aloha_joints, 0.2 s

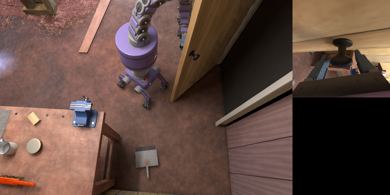R joints -70 10 14 33 107 -33 83, 355 125 1017, 54 -78 -31, 17 -26 95, 74. Torso joints 61. Base. Camera 709 -631 2152, -25 23 -94, 76 65 -4
[-1.215, 0.182, 0.244, 0.568, 1.864, -0.575, 1.457, 0.78, 0.061, 0.000, 0.000, 0.000]

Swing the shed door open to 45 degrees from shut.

[-1.278, 0.175, 0.219, 0.564, 1.963, -0.572, 1.444, 0.78, 0.061, 0.000, 0.000, 0.000]
